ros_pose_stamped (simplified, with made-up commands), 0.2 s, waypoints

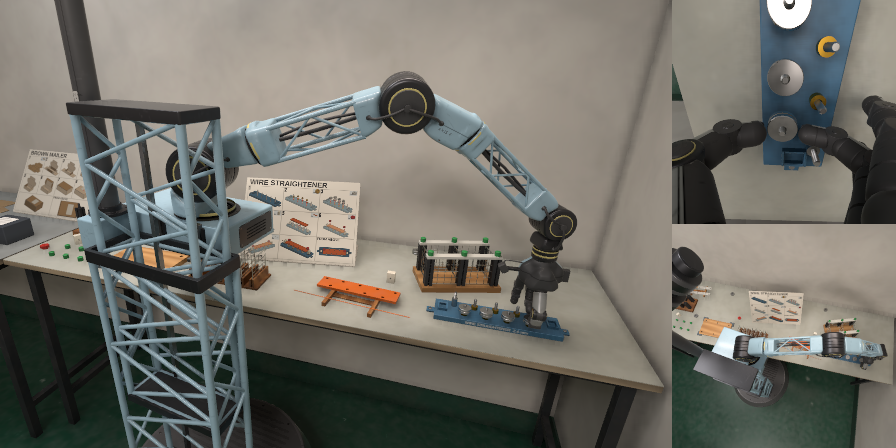R 362 -794 41, 0 0 -100, 99 13 0, 33, tips 0 -31 157, 30 94 176, 0 26 160, -30 95 176. Base. Camera -694 -687 653, 85 38 -36, 41 -91 2
pose: {position: {x: 0.3624, y: -0.7938, z: 0.0409}, orientation: {x: 0.660, y: 0.752, z: -0.001, w: 0.003}}
gripper: {position: 0.0328}
thumb: {thumb_x: 0.0000, thumb_y: -0.0305, thumb_z: 0.1575}
index: {index_x: 0.0303, index_y: 0.0943, index_z: 0.1764}
middle: {middle_x: 0.0000, middle_y: 0.0256, middle_z: 0.1600}
ring: {ring_x: -0.0303, ring_y: 0.0947, ring_z: 0.1761}
base: {forward: 0.0000, left: 0.0000, turn_left: 0.000}

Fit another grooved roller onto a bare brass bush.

pose: {position: {x: 0.3633, y: -0.7905, z: 0.0805}, orientation: {x: 0.660, y: 0.751, z: -0.001, w: 0.003}}
gripper: {position: 0.0482}
thumb: {thumb_x: 0.0000, thumb_y: -0.0375, thumb_z: 0.1585}
index: {index_x: 0.0303, index_y: 0.1113, index_z: 0.1674}
middle: {middle_x: 0.0000, middle_y: 0.0346, middle_z: 0.1600}
ring: {ring_x: -0.0303, ring_y: 0.1137, ring_z: 0.1651}
base: {forward: 0.0000, left: -0.0001, turn_left: 0.000}
